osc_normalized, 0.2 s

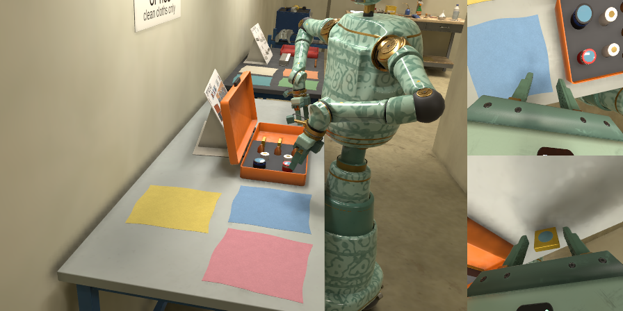R 98 -340 44, -18 19 -97, -72 -70 -1, 70. L 374 295 125, 23 -25 -94, -73 -68 0, 48. Base. Camera 901 1540 726, -22 -89 -40, -97 22 5

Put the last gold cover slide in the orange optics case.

[-0.051, 0.055, -0.032, 0.000, 0.000, 0.000, -0.27, 0.000, 0.000, 0.000, 0.000, 0.000, 0.000, 0.13, 0.000, 0.000, 0.000]
